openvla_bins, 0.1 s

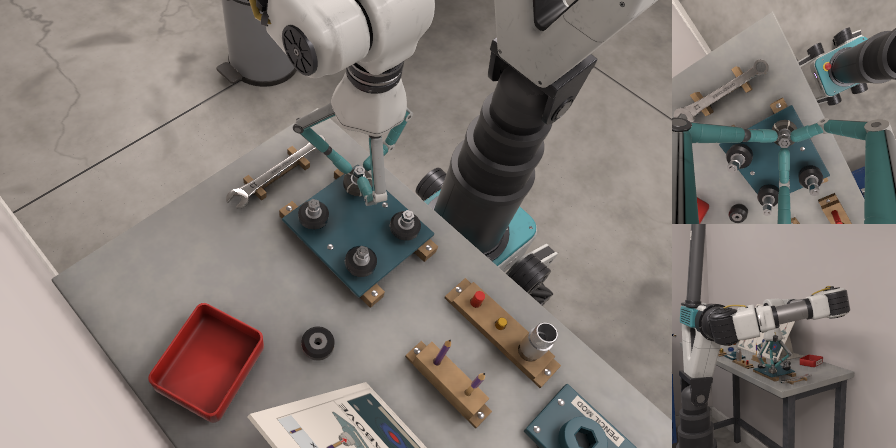R 29 -55 819, -5 52 85, 96 27 -10, 20, tips 0 -16 168, 14 8 167, -14 8 168. Camera 705, 6 -52 -86

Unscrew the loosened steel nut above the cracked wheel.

128 128 128 128 128 128 17 128 130 128 126 126 128 130 127 128
